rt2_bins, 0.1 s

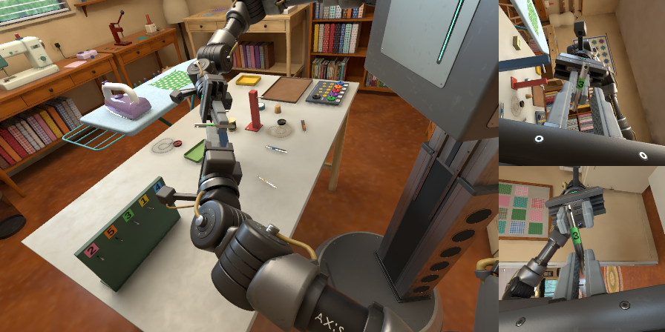R 517 -13 316, -22 96 -18, 35 -9 -93, 9. L 540 46 319, 10 -99 14, -35 9 93, 25. Base. Camera 463 474 597, 1 -76 -65, -99 8 -11

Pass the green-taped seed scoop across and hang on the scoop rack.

0 128 128 128 128 128 128 255 129 122 129 129 128 129 201 128 128 128
